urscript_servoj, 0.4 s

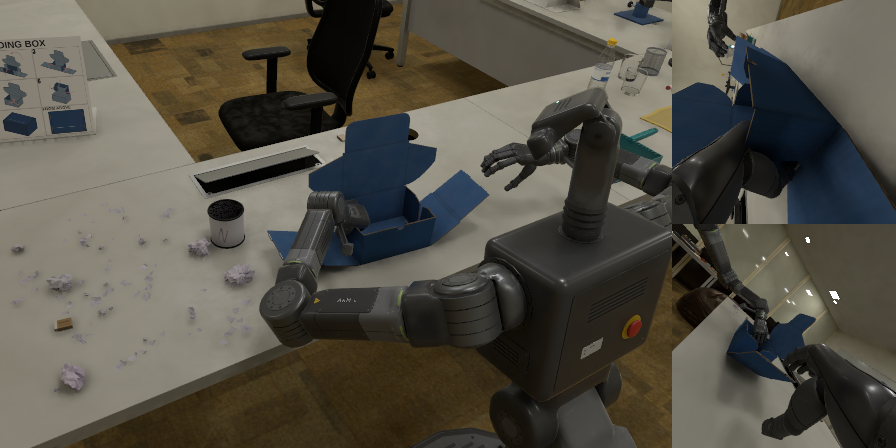R joints 52 75 -47 87 155 -61 -95, 503 -324 121, 31 55 -77, 18 76 62, 84, tips 15 -3 124, 21 97 125, 4 97 125, -12 98 122, -28 96 106. L joints 67 37 -61 91 79 -53 -63, 593 92 20, 50 -5 -87, 7 100 -2, 0, tips 16 -36 123, 20 -48 124, 4 -48 124, -12 -48 121, -26 -48 108. Torso joints 180. Base. Camera -370 760 963, 66 -43 -61, -51 -86 6
servoj([0.9133, 1.3068, -0.8241, 1.5104, 2.7057, -1.0568, -1.6558]) # right
rq_move(31) # right
set_thumb([0.015, -0.003, 0.124]) # right
set_index([0.021, 0.097, 0.125]) # right
set_middle([0.004, 0.097, 0.125]) # right
set_ring([-0.012, 0.098, 0.122]) # right
set_little([-0.028, 0.096, 0.106]) # right
servoj([1.1769, 0.6521, -1.0676, 1.5888, 1.3826, -0.9174, -1.0914]) # left
rq_move(255) # left
set_thumb([0.016, -0.036, 0.123]) # left
set_index([0.020, -0.048, 0.124]) # left
set_middle([0.004, -0.048, 0.124]) # left
set_ring([-0.012, -0.048, 0.121]) # left
set_little([-0.026, -0.048, 0.108]) # left
set_torso([0.180])
set_base([0.000, 0.000, 0.0000])

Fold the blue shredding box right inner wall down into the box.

servoj([0.6384, 1.0974, -0.5841, 1.4489, 2.6126, -1.0635, -1.7485]) # right
set_ring([-0.013, 0.097, 0.122]) # right
set_little([-0.028, 0.098, 0.106]) # right
servoj([1.1750, 0.6539, -1.0677, 1.5906, 1.3811, -0.9146, -1.0933]) # left
set_thumb([0.018, -0.062, 0.111]) # left
set_index([0.019, -0.028, 0.113]) # left
set_middle([0.005, -0.042, 0.120]) # left
set_ring([-0.012, -0.047, 0.120]) # left
set_little([-0.027, -0.049, 0.108]) # left
set_base([0.000, 0.000, -0.0003])
